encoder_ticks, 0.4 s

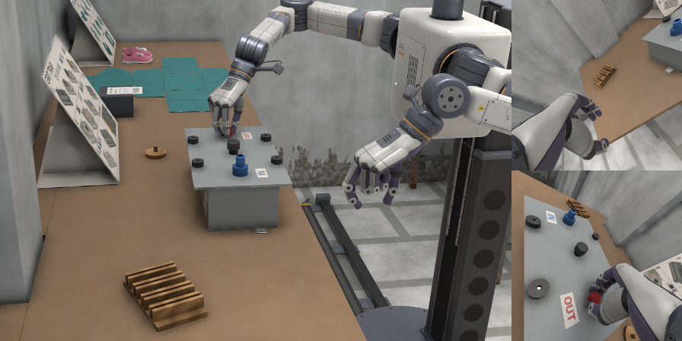R joints 94 51 -102 110 75 -44 23, 552 -128 129, 4 2 -100, 72 69 4, 14, tips 17 31 124, 24 60 125, 5 59 125, -10 43 56, -22 41 51. L joints 105 111 -89 124 85 -69 14, 378 481 218, 0 0 -100, -100 0 0, 42, tips 15 -18 124, 24 -76 126, 7 -75 126, -10 -40 66, -22 -40 59. Torso joints 654. Base. Camera 792 1525 752, -17 -90 -40, -98 18 3
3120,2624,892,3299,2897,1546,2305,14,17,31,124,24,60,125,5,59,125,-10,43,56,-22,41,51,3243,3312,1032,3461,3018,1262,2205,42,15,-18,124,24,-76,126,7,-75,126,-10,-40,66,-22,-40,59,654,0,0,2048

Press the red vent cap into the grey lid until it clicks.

3111,2621,886,3293,2893,1552,2303,1,18,58,113,21,45,120,5,45,118,-10,43,56,-21,41,51,3243,3307,1032,3459,3017,1261,2207,42,15,-18,124,24,-76,126,7,-76,126,-10,-40,65,-21,-40,59,653,0,0,2048
